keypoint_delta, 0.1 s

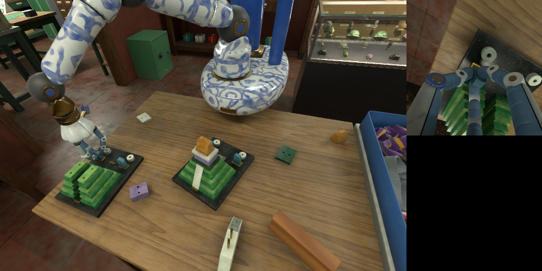R -402 468 434, 1 100 3, 93 0 -38, 9, tips 0 -11 146, 12 7 147, -11 7 146. Base. Camera 1318, -5 69 72, 100 7 0

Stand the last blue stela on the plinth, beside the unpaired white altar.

R500500500509500497491500504t500501499i495499497m504499498 B500500500
